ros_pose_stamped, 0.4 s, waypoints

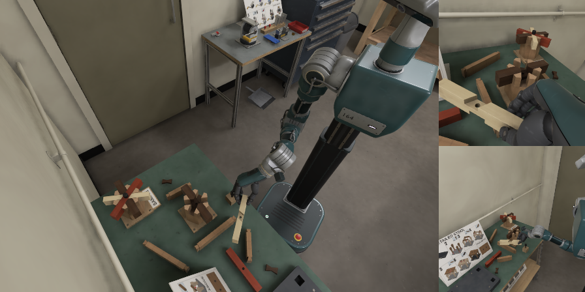R 439 -177 152, 43 22 -88, 50 -87 2, 14, tips 16 33 124, 20 63 125, 4 60 125, -12 58 122, -28 58 110. Camera 814 -43 978, -51 -35 -79, -59 80 3
pose: {position: {x: 0.4388, y: -0.1771, z: 0.1520}, orientation: {x: -0.936, y: -0.251, z: -0.242, w: 0.055}}
gripper: {position: 0.0135}
thumb: {thumb_x: 0.0164, thumb_y: 0.0330, thumb_z: 0.1242}
index: {index_x: 0.0197, index_y: 0.0627, index_z: 0.1254}
middle: {middle_x: 0.0037, middle_y: 0.0603, middle_z: 0.1251}
ring: {ring_x: -0.0123, ring_y: 0.0578, ring_z: 0.1217}
little: {little_x: -0.0276, little_y: 0.0577, little_z: 0.1095}

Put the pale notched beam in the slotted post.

pose: {position: {x: 0.4468, y: -0.1975, z: 0.1664}, orientation: {x: -0.961, y: -0.103, z: -0.256, w: 0.015}}
gripper: {position: 0.0000}
thumb: {thumb_x: 0.0149, thumb_y: 0.0641, thumb_z: 0.1103}
index: {index_x: 0.0198, index_y: 0.0434, index_z: 0.1179}
middle: {middle_x: 0.0045, middle_y: 0.0492, middle_z: 0.1201}
ring: {ring_x: -0.0119, ring_y: 0.0540, ring_z: 0.1204}
little: {little_x: -0.0275, little_y: 0.0577, little_z: 0.1095}
